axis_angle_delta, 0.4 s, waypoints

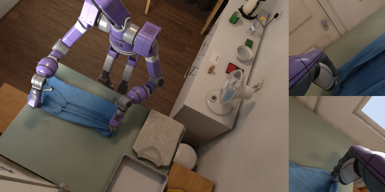R 651 -265 875, -3 0 -100, 100 -1 -3, 0, tips 13 42 124, 22 48 125, 2 50 125, -13 47 122. L 543 221 840, 25 0 -97, -97 1 -25, 0, tips 15 -45 121, 16 -59 125, 3 -55 124, -12 -52 122. Base. Camera 957 378 2426, -42 -3 -91, -42 89 16

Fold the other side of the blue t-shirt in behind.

right position: -0.1 0.0 0.6; rotation: 0.58 0.80 -0.15 0.1; thumb: 0.6 3.5 -2.0; index: -0.3 -2.0 -1.1; middle: 0.3 -1.1 -0.6
left position: 0.1 0.0 0.4; rotation: -0.21 0.98 0.01 0.6; thumb: 0.4 -2.4 -1.3; index: 0.3 2.1 -0.9; middle: 0.1 0.8 -0.4; ring: 0.0 0.0 0.0
base: 0.0 0.0 0.0
